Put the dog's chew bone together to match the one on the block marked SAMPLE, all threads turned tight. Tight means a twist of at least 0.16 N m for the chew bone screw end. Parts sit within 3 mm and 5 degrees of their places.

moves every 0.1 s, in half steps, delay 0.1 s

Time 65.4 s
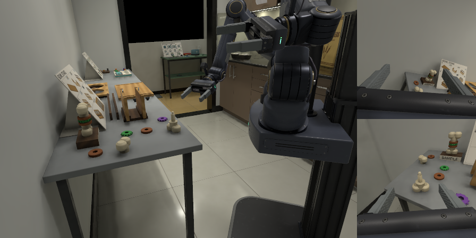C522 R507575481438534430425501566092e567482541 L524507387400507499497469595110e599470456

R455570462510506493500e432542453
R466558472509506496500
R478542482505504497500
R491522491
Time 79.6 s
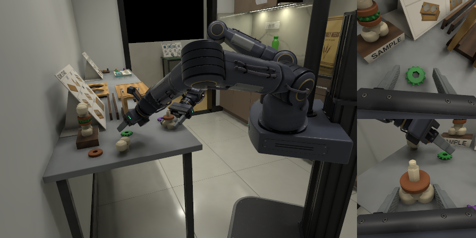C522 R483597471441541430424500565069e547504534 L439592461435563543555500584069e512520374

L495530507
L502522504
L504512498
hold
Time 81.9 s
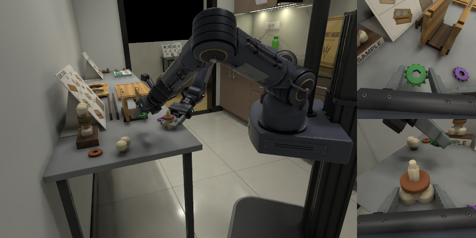C522 R483597471441541430424500565069e547504534 L458580468445563555571500570049e519504373

L606470530500526500500e530466492
L588484524500522500500
L564500517500518500500
L537508511500512500500
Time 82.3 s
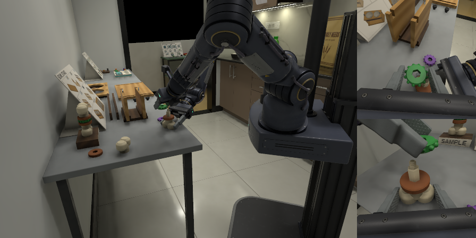C522 R483597471441541430424500565069e547504534 L481574474457563565584501555049e525498371

L516506505
hold
hold
hold
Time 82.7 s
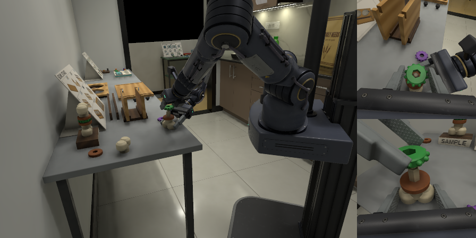C522 R483597471441541430424500565069e547504534 L483575475460563566586500552049e525499370

L499506503
L497516504
L499524503
L503526501
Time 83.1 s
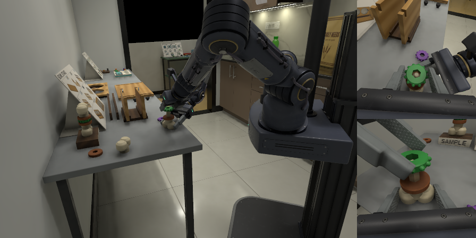C522 R483597471441541430424500565069e547504534 L483578475460563566586500552049e523501370

L503526501
L503524501
L503514501
hold
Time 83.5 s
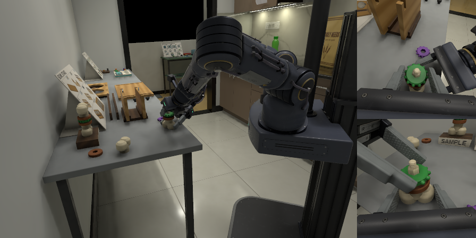C522 R483597471441541430424500565069e547504534 L483584475460563566586500552049e520510368

hold
L503498501500500500520
hold
hold
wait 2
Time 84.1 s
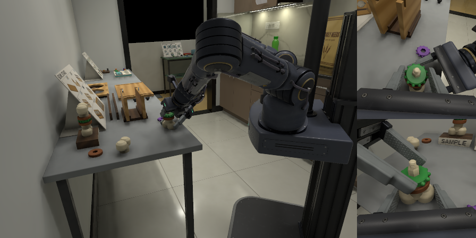C522 R483597471441541430424500565069e547504534 L483584475460563566586500552049e520510368

hold
L502496499
L504474494
L499454485
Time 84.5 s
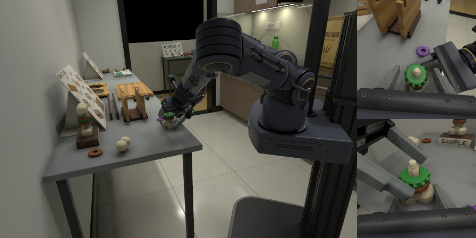C522 R483597471441541430424500565069e547504534 L483584475460563566586500552069e520510368

L482452460
L460464433
L442482419
L435496418
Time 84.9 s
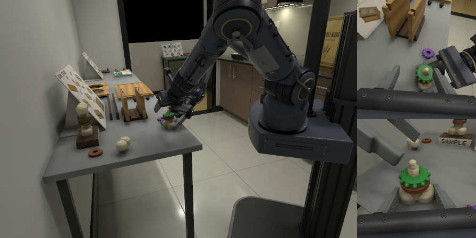C522 R483597471441541430424500565069e547504534 L478575466460563566586500552069e531491371

L434506416
L435510414501500502500
L435512418
L427512420
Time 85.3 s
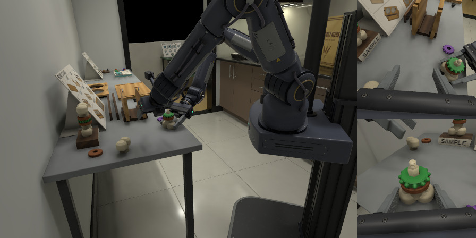C522 R482597471441541430424500565069e547504534 L463576447459562567586500552069e534483378

L423512429502500499500
L419514435
L414514444
L408514454
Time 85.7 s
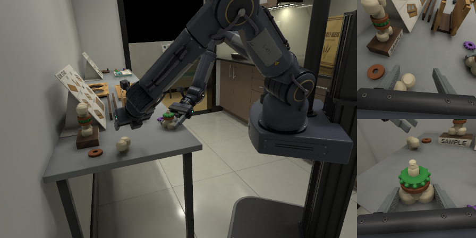C522 R483597471441541431424500565069e547504534 L446579431460562568586499551069e527490378

L405518460
L412522465501498502500
L435530476
L468532489
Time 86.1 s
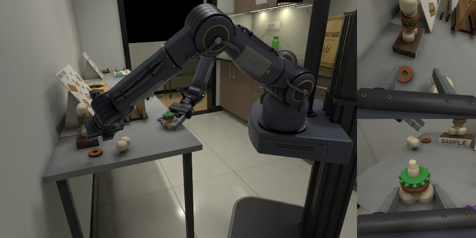C522 R482597471441541431424500565069e547504534 L423585421460562568586499551069e513507381

L487520497
hold
hold
hold
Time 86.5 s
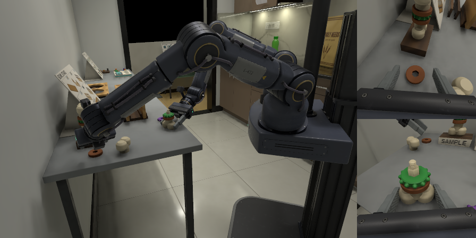C522 R483597471441541430424500565069e547503534 L420588420459561568586499552069e511511382

L497508508
L494520514
L493530517
L493532512
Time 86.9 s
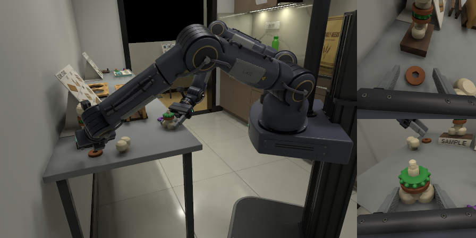C522 R483597471441541430424500565069e547504534 L420591421459561568585499552069e510513382

L497530508
L502524504
hold
L503502501501500502500
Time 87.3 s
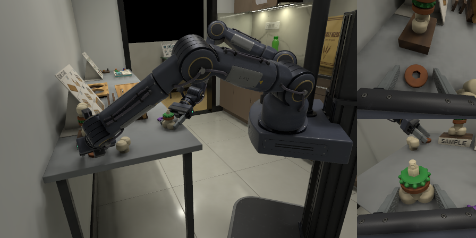C522 R482597471441541430424500565069e547504534 L418598423459561568585500552069e508518383

L503498501
hold
hold
hold
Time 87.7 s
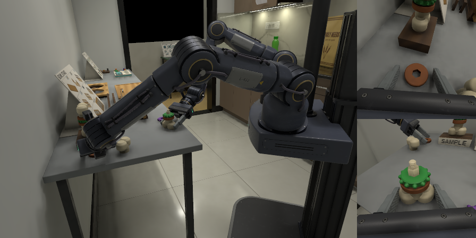C522 R483597471441541430424500565069e547504534 L418598423459561568585500552069e508518383

L503496501500500500460
L503496501500500500460
L503498501498500501460
hold
L503498501500500500500
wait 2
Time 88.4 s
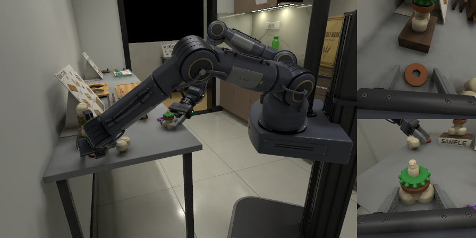C522 R483597471441541430424500565069e547504534 L418598423459561568585500552069e508518383

L503496501500500500460
L503496501500500500490
L503496501500500500490
L504484503500500500490
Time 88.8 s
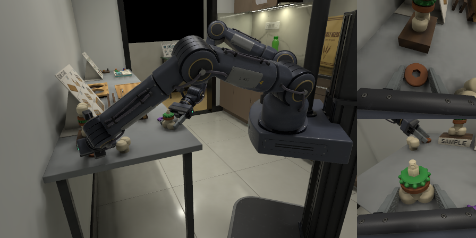C522 R483597471441541430424500565069e547504534 L418598423459561568585500552049e508518383

L504462505
L519442515
L543434532500502500500e530436492
L564440549500504500500e537430493
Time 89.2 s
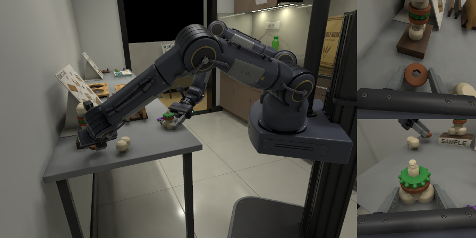C522 R482597471441541430424500565069e547504534 L421589425459561568585500552049e510512383

L577462558500504500500
L585474568500504500500
L585480568
L586480567500504500500
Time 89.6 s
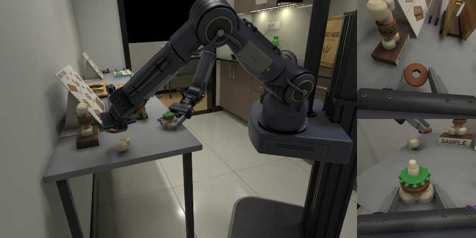C522 R483597471441541430424500565069e547504534 L438582438460561569587500550049e519497381

L586480567
L584480566500504500500
L586480567
L586480567
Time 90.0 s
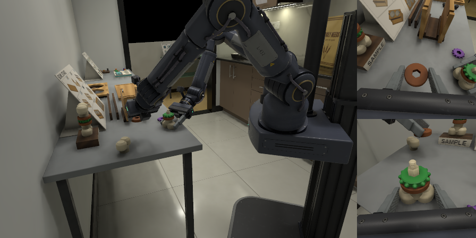C522 R483597471441541430424500565069e547504534 L456578453462561569588500548049e526489381

L586480567500502500500
L586482567500504500500
L584484566
L572494556502504499500
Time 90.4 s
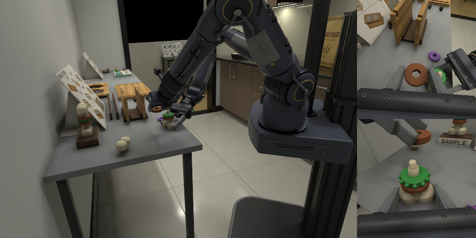C522 R483597471441541430424500565069e547504534 L474574467463561570588500547049e530486378

L550508538
L528512522
L513506509
L506500504
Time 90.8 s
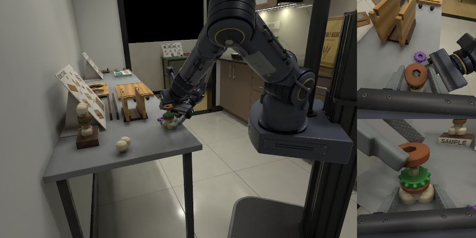C522 R482597471441541430424500565069e547504534 L483575474464561571589500546049e526498370

hold
hold
L501508502498500501500
L500518504
L499526503
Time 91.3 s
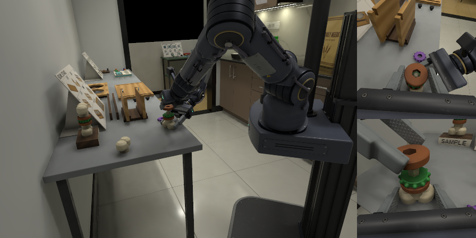C522 R483597471441541430424500565069e547504534 L483576474464561571589500545049e525499370

L501526502
L503516501
hold
hold
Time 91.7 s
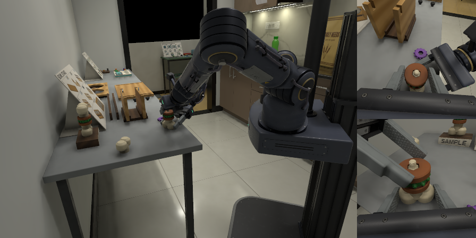C522 R482597471441541430424500565069e547504534 L483581475464561570589500545049e522507368

L503498501500500500520
hold
hold
hold
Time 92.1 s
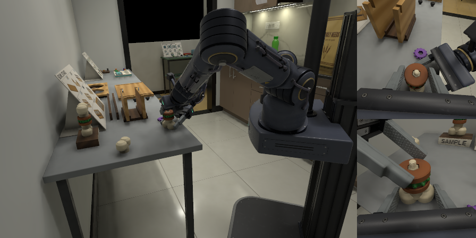C522 R483597471441541430424500565069e547504534 L483581475464561571589500545057e522507368

hold
hold
L504498498498502501500
L504488494495504498500
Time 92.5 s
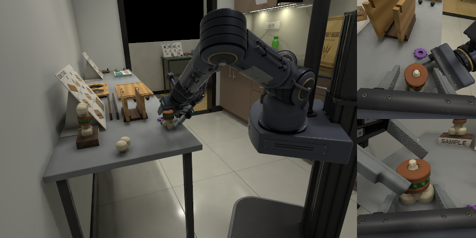C522 R483597471441541430424500565069e547504534 L483581475464561570589500545069e522507368

L505476491491508495500
L501468488489508496500e551358609
L491472482490506498500
L487482478491508495500
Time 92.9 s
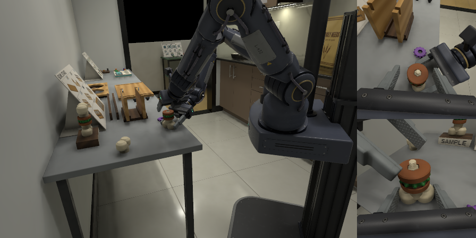C522 R483597472441541430424500565069e547504534 L483576473469566568591501541069e529485382

L486486476488508495500
L488490475487508495500
L481494471487510495500
L467500456479516493500
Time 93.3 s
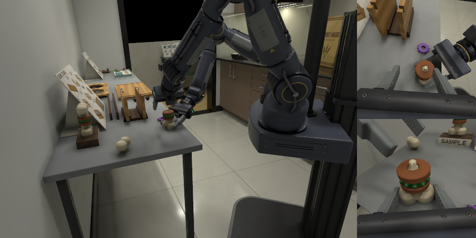C522 R483597471441541430424500565069e547504534 L479574467476573564594501534069e536474396

L457504443471520492500
L451504437470522493500
L450504435470522493500
L449502433469522495500
